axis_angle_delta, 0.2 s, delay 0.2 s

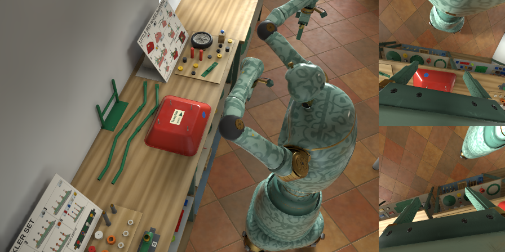R 215 -576 1129, 0 0 -100, 0 100 0, 110. L 347 -5 1133, 0 0 -100, 0 100 0, 110. Base. Camera 196 1071 2391, 21 -55 -80, -93 -36 0

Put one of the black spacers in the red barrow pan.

right position: 0.1 0.0 0.0; rotation: -0.50 0.84 -0.22 0.1
left position: 0.1 0.0 -0.1; rotation: -0.38 0.92 0.05 0.1
base: 2.6 0.4 0.9
